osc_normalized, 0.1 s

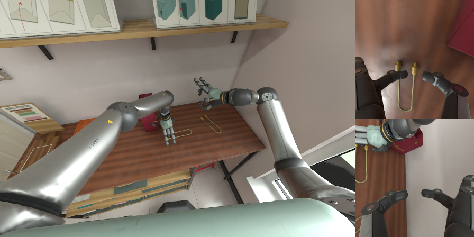R 646 -176 286, 65 57 -51, 55 11 83, 26, tips 0 -23 129, 23 100 131, 0 21 130, -23 100 131. L 605 21 17, -13 -3 -99, 97 19 -13, 26, tips 0 23 129, 23 -102 129, 0 -21 130, -23 -102 129. Base. Camera 133 -9 722, 65 -6 -76, -9 -100 0

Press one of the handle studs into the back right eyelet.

[0.000, 0.000, 0.000, 0.000, 0.000, 0.000, 0.59, 0.000, 0.000, 0.000, 0.000, 0.000, 0.000, 0.000, 0.000, 0.000, 0.000, 0.000, 0.000, 0.000, 0.000, 0.000, 0.000, 0.000, 0.000, 0.58, 0.000, 0.000, 0.000, 0.000, 0.000, 0.000, 0.000, 0.000, 0.000, 0.000, 0.000, 0.000, 0.000, 0.000, 0.000]
